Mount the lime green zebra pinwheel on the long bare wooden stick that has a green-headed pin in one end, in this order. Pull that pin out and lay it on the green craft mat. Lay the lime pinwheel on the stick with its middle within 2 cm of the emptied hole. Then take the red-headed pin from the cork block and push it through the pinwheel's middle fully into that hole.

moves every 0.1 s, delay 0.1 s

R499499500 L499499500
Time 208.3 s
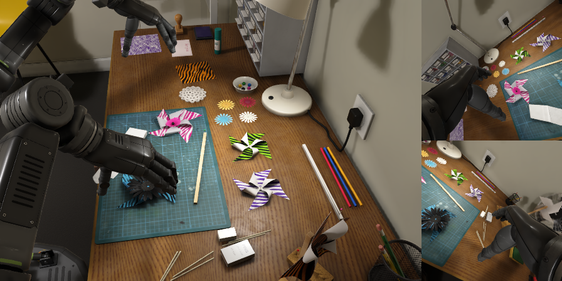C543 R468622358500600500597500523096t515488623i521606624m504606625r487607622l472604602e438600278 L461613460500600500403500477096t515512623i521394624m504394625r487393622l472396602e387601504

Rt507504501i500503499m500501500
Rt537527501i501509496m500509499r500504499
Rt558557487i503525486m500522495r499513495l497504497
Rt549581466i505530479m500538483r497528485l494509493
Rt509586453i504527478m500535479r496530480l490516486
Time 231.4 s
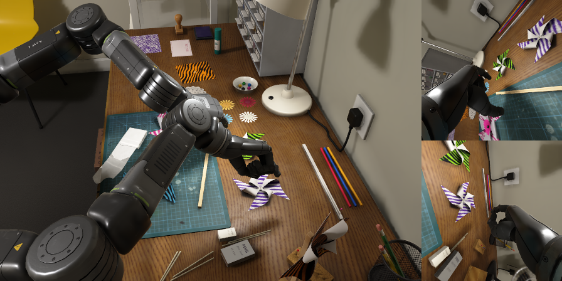C543 R526647378539579453577500564000t533578595i529610621m506540564r490538559l478537554e457608312 L499655431495596528408506462055t515501624i515406626m506457575r490460566l478460560e424602468

L550497509485488495500e513517478
L545498509485489495500e513515476
L536498507486489496500e511514476
L527503505490492497500e509515478
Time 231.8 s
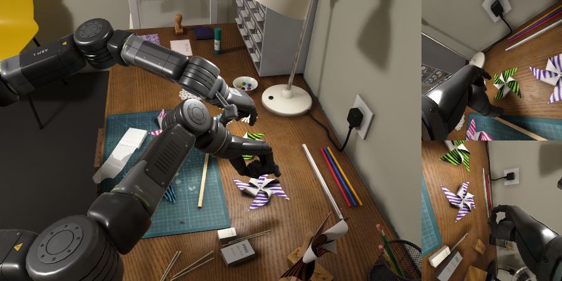C543 R526647378539579453577500564000t533578595i529610621m506540564r490538559l478537554e457608312 L518655435498600507415502447055t515501624i515406626m506456575r490460566l478460560e429609461

L520509503495496498500e508515480
L513514502498499498500e506513486
L505516501
L500512500
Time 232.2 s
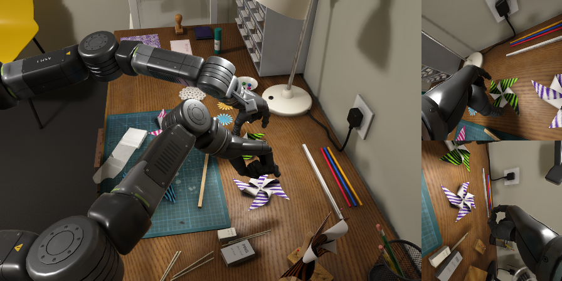C543 R526647378539579453577500564000t533578595i529610621m506540564r490538559l478537554e457608312 L526659436500600500419500442055t515501624i515406626m506456575r490460566l478460560e432613454

hold
hold
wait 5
L498499501
hold
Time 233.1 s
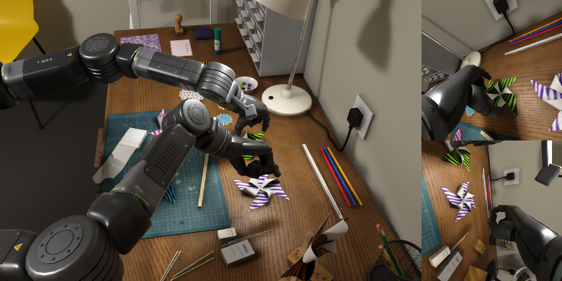C543 R526647378539579453577500564000t533578595i529610621m506540564r490538559l478537554e457608312 L526661436500600500419500442055t515501624i515406626m506456575r490460566l478460560e432615454

hold
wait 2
Rt500493508i498500501
Rt496473523i493499502m500501503r500500501
Rt491439531i491497503m500502507r500501504l501501501
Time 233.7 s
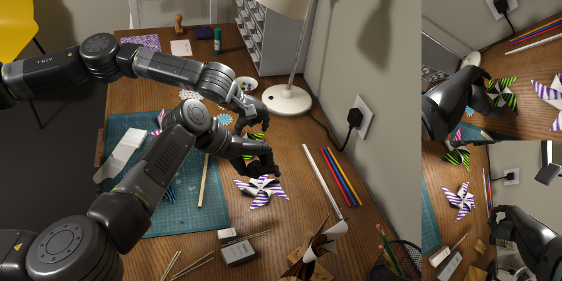C543 R526647378539579453577500564000t533577597i528610621m506540564r490538559l478537554e457608312 L526661436500600500419500442055t515501624i515406626m506456575r490460566l478460560e432615454

Rt486429521i492496502m501501507r500500503l501500502
Rt486439505i493496501m501501506r500502505l501501504
Rt490464496m500502504r500501504
Rr500501503
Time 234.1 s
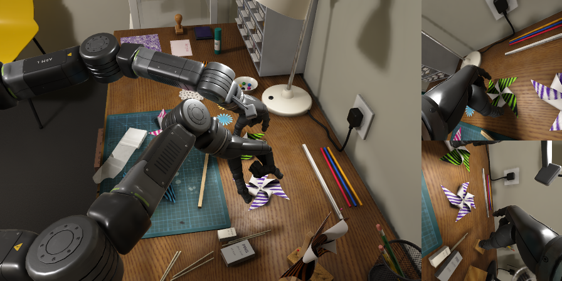C543 R526647378539579453577500564054t520505627i518606624m506542572r490539563l479537557e457608312 L526662436500600500419500442055t515501624i515406626m506456575r490460566l478460560e432615454

hold
Rr500501501l500501501
hold
hold
hold
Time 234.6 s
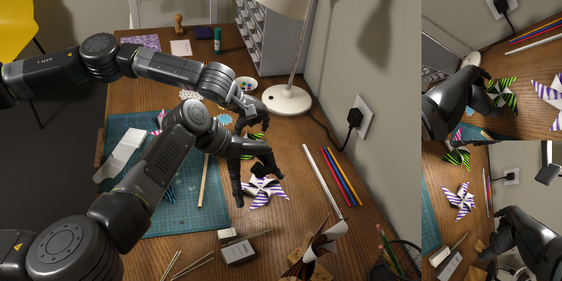C543 R526647378539579453577500564071t515488623i516605624m506543574r490540566l478539560e457608312 L526661436500600500419500442055t515501624i515406626m506456575r490460566l478460560e432615454

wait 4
R503499495t500510501i500490501 L498500501
R508500488t500516501i500484501 L498503501
R517501475t500515501i500485501 L498507502
R524503465t500513500i500488500 L498509502
R530503455t500509500i500490500m500500499r500500499 L498509502
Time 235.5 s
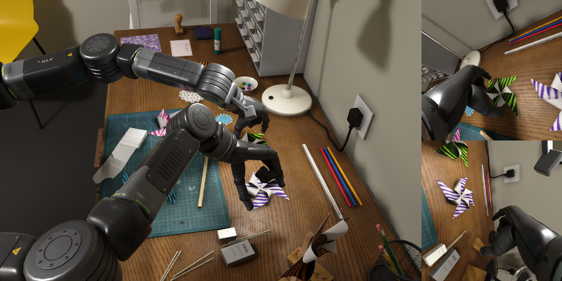C543 R530647373539579453577500564049t515502624i516590625m506543574r490540566l478539560e456609310 L526663436500600500418500442055t515501624i515406626m506456575r490460566l478460560e432616455

R532503453t500503500i500498500m501500500r500499500 L499507501
R530503457t500506500i500495500m501500500r500499500 L499506501
R525504464t500501500i500501500m500500501e497496494 L499505501
R520506470e496485499 L498505501
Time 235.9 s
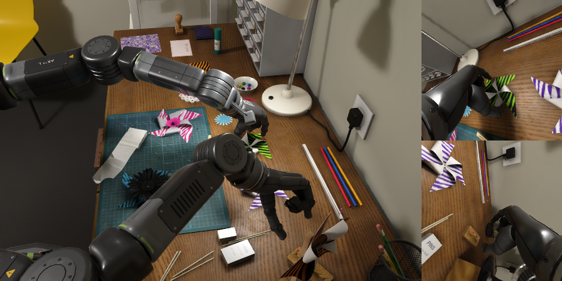C543 R543649356539579453577500564038t515510624i516583625m507543574r490540566l478539559e455612302 L526667437500600500419500442055t515501624i515406626m506456575r490460566l478460560e432618456

R515510477t500498500r500501500e498490501 L498505501
R509517486e502503502 L498506500
R504520494 L498505500
R500516499 L498504500
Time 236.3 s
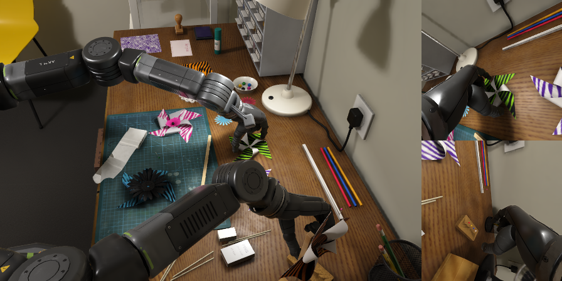C543 R550654346539579453577500564038t515511624i516583625m506543575r490540566l478539560e454609301 L526669437500600500419500442055t515501624i515406626m506456575r490460566l478460560e432619456

hold
hold
hold
L499499501
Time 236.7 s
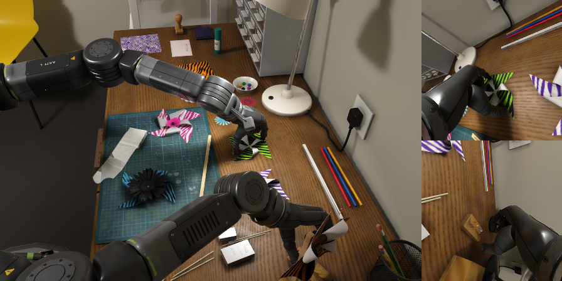C543 R550658346539579453577500564038t515510624i516583625m506543575r490540566l478539560e454610301 L526670437500600500419500442055t515501624i515406626m506456575r490460566l478460560e432619456

hold
Lt500497500i500501500
Lt500493500i500506500
Li500511500
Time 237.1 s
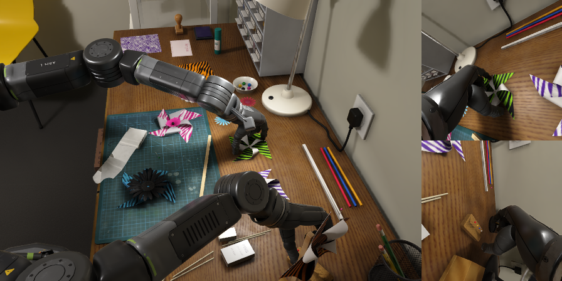C543 R550658346539579453577500564038t515510624i516583625m506543575r490540566l478539560e454611301 L526670437500600500419500442054t515500624i515406626m506456575r490460566l478460560e433620456

Lt500494500
Lt500494500i500504500
Lt500496500i500501500m500500499
Lt500492500i500506500m500500497r500500497l501500498
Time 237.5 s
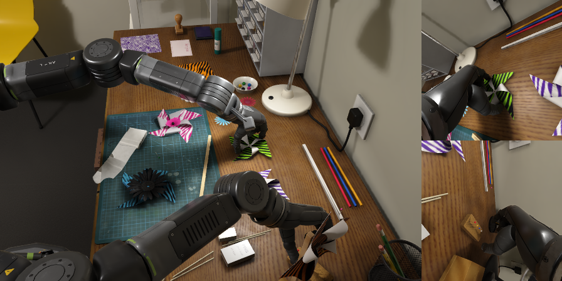C543 R550658346539579453577500564038t515510624i516583625m506543575r490540566l478539560e454610301 L526670437500600500419500442042t515493624i515416626m506456575r490460566l478460560e433619456

Lt500492500i500507500
Li500507500m500500497r500500497l501500497
Lt500495500i500506500m500500497r500500497
Lm500500497r500500497l500500498
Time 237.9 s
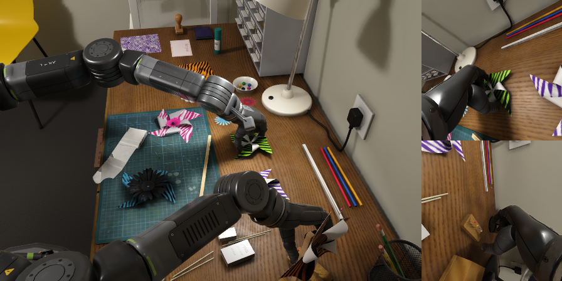C543 R550658346539579453577500564038t515510624i516583625m506543575r490540566l478539560e454610301 L526670437500600500419500442032t515486624i515420626m506456572r490460564l479460558e433619456

Lm500500497r500499498l500500498
Lm500500499
Lt500498500m500500501r500499501l500500501
Lm500500502r500500502
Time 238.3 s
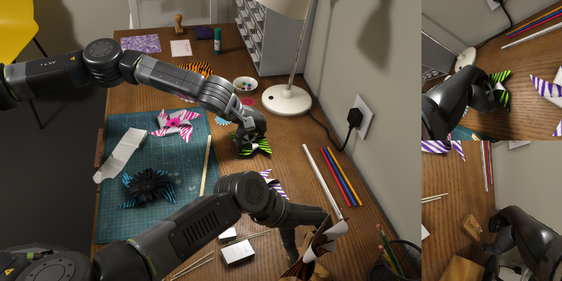C543 R550658346539579453577500564038t515510624i516583625m506543575r490540566l478539560e454611301 L526670437500600500419500442029t515484624i515423626m506456568r490459561l479460555e433619456

Lm500500502l500500502
Lm500500502r500500502
Lm500500502
L498497500t500499500i500501500m500500502l501500501
L498492500
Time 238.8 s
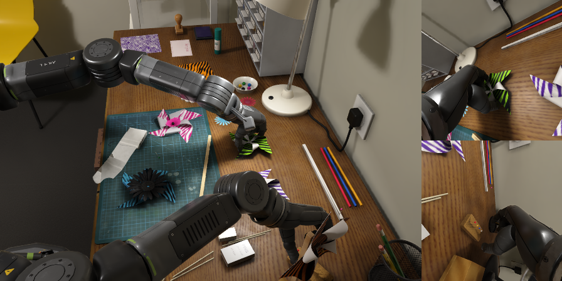C543 R550658346539579453577500564038t515510624i516583625m506543575r490540566l478539560e454611301 L526670437500600500419500442029t515483624i515423626m506456572r490459564l478460557e433619456

L498484501r500501501
L496474502
L492470502500501500500m500500501l500500501
L487475503500504500500
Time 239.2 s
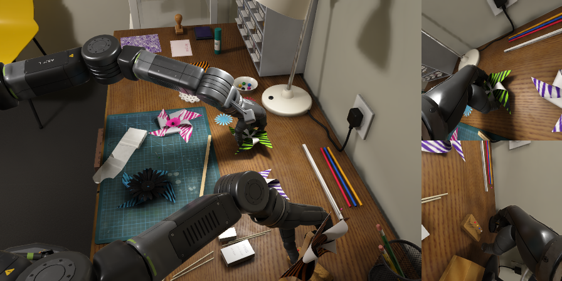C543 R550658346539579453577500564038t515510624i516583625m506543575r490540566l478539560e454610301 L525664437500600500419500442028t515483624i515423626m506456572r490460565l479460558e432617456

L482485505500509500500e491488524
L477492507500514500500e487492535
L473495508500517500500e483496540
L469498508500518500500e481500541
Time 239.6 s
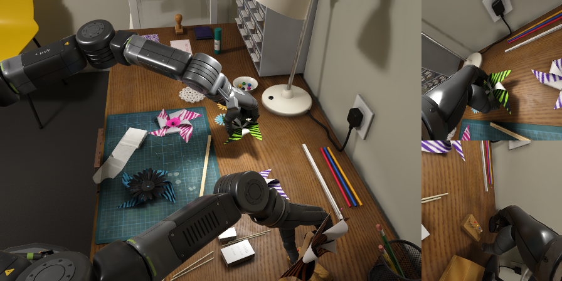C543 R550658346539579453577500564038t515510624i516583625m506543575r490540566l478539560e454611301 L518658438500600501411501454028t515483624i515423626m506457573r490460565l479460559e428612466

L467498509500518500500e479500539
L466499508500518501500
L469500508499518501500
L474502507499516501500
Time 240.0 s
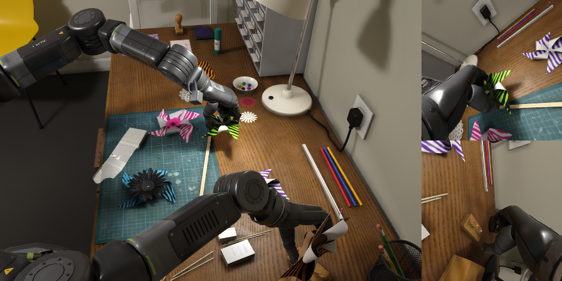C543 R550658346539579453577500564038t515510624i516583625m506543575r490540566l478539560e454610301 L506658441501600501403501477028t515483624i515423626m506457573r490460565l479460559e419611482

L480505506500512500500
R499499500 L486509503500507500500
L491513501
L496514500
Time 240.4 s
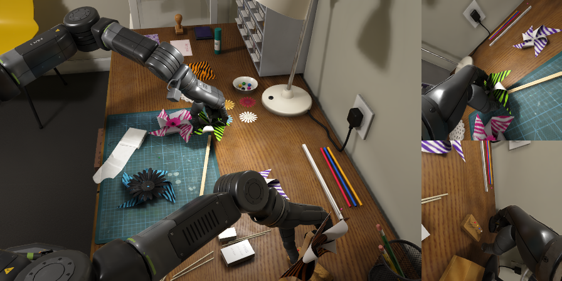C543 R550658346539579453577500564038t515510624i516583625m506543575r490540566l478539560e454610301 L499661443501600500400501492028t515483624i515423626m506457573r490460565l479460559e412614491

L499511501
hold
hold
hold
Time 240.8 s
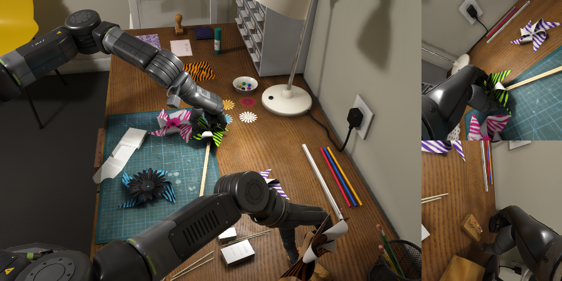C543 R550658346539579453577500564038t515510624i516583625m506543575r490540566l478539560e454611301 L498665443500600500400500491028t515483624i515423626m506457573r490460565l479460559e412616492

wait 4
L499499499
hold
hold
hold
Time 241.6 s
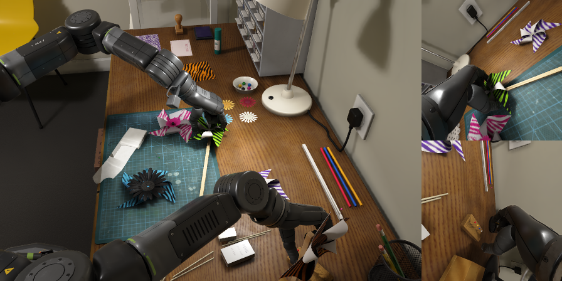C543 R550658346539579453577500564038t515510624i516583625m506543575r490540566l478539560e454610301 L498665443500600500400500491028t515483624i515423626m506457573r490460565l479460559e412616492

L500501500
L500504500
L500506501
L499506501e502502499
L499505501e501500499
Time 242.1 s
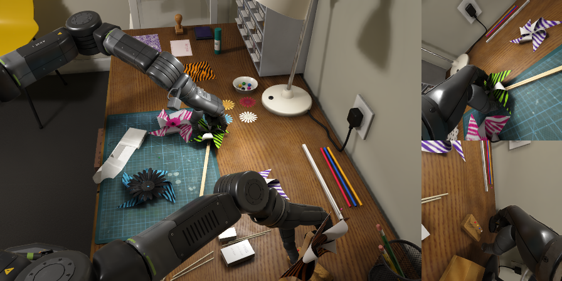C543 R550658346539579453577500564038t515510624i516583625m506543575r490540566l478539560e454610301 L499667443500600500400500491028t515483624i515423626m506457573r490460565l479460559e412617492

L499504500
L499503500
L498504500
hold
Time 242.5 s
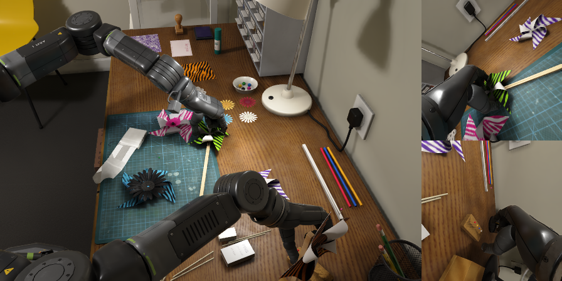C543 R550658346539579453577500564038t515510624i516583625m506543575r490540566l478539560e454610301 L499669443500600500400500491028t515483624i515423626m506457573r490460565l479460559e412617492

L499500500
hold
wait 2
Lt500499500
Lt500501500i500499500
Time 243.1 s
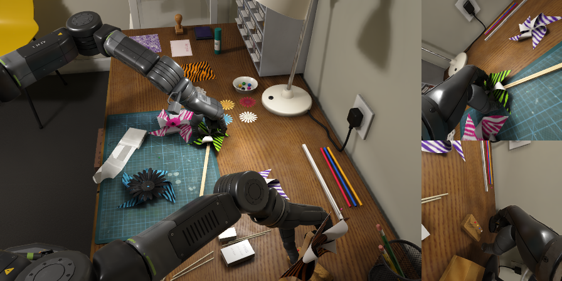C543 R550658346539579453577500564038t515510624i516583625m506543575r490540566l478539560e454611301 L499669443500600500400500491028t515483624i515423626m506457573r490460565l479460559e412617492

Lt500502500i500498500
Lt500503500i500497500
Lt500504500i500496500
Lt500509500i500492500
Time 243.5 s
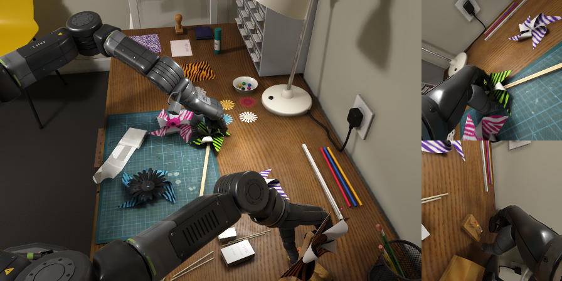C543 R550658346539579453577500564038t515510624i516583625m506543575r490540566l478539560e454611301 L499669443500600500400500491032t515485624i515421626m506457573r490460565l479460559e412617492

Lt500513500i500488500m500500501r500500501
hold
Lt500505500l500500501
hold
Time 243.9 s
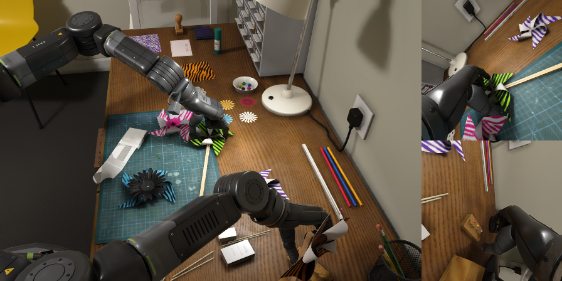C543 R550658346539579453577500564038t515510624i516583625m506543575r490540566l478539560e454611301 L499669443500600500400500491050t515498624i515409626m506457574r490460566l479460559e412617492

hold
hold
hold
hold
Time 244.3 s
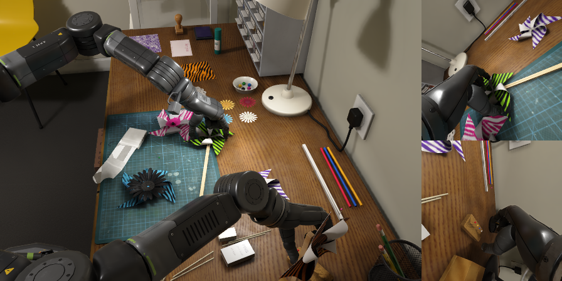C543 R550658346539579453577500564038t515510624i516583625m506543575r490540566l478539560e454611301 L499669443500600500400500491051t515498624i515408626m506457574r490460566l479460560e412617492

hold
hold
hold
hold
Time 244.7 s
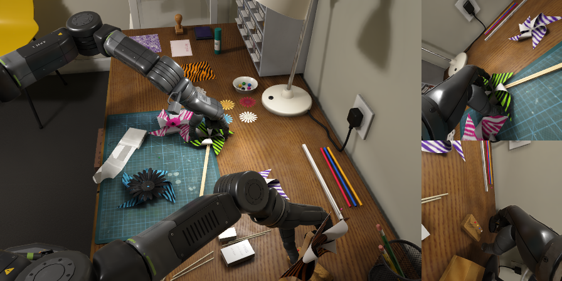C543 R550658346539579453577500564038t515510624i516583625m506543575r490540566l478539560e454611301 L499669443500600500400500491051t515498624i515408626m506457574r490460566l479460560e412617492

hold
L499496500
L499491500
L499484500
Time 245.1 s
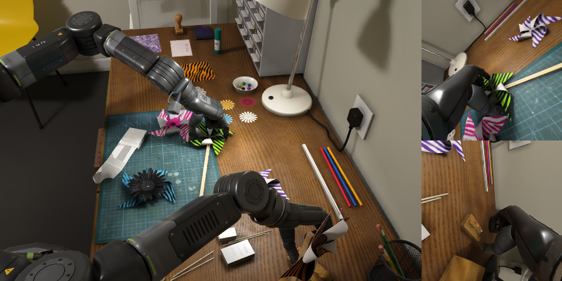C543 R550658346539579453577500564038t515510624i516583625m506543575r490540566l478539560e454611301 L499669443500600500400500491051t515498624i515408626m506457574r490460566l479460560e412617492

L499477500
L499476500
L499480499
L499487500
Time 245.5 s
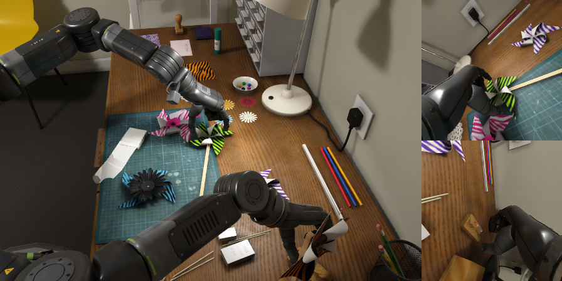C543 R550658346539579453577500564038t515510624i516583625m506543575r490540566l478539560e454611301 L498661443500600500400500491051t515498624i515408626m506457574r490460566l479460560e412614491

hold
hold
hold
hold
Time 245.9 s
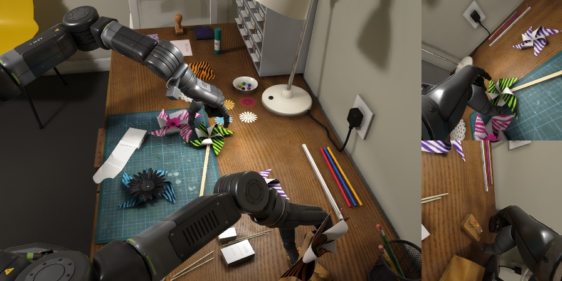C543 R550658346539579453577500564038t515510624i516583625m506543575r490540566l478539560e454611301 L499659443500600500400500491051t515498624i515408626m506457574r490460566l479460560e412613491

L499498500
hold
hold
R499500500 L498495503t500495500i500503500
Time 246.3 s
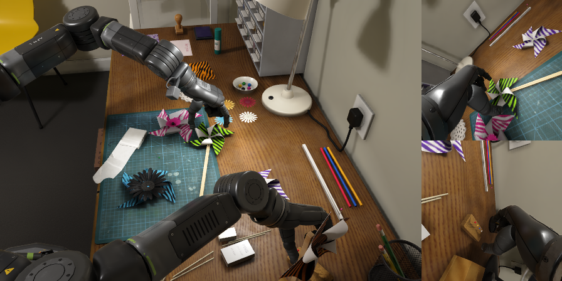C543 R550658346539579453577500564038t515510624i516583625m506543575r490540566l478539560e454611301 L499659443500600500400500491051t515498624i515408626m506457574r490460566l479460560e412613491

R499502500 L497490508
R499507501 L496485516i500503500
R498510502 L496483522t500496500i500503500e489494509
R498511502 L495486529500505500500t500496500i500503500
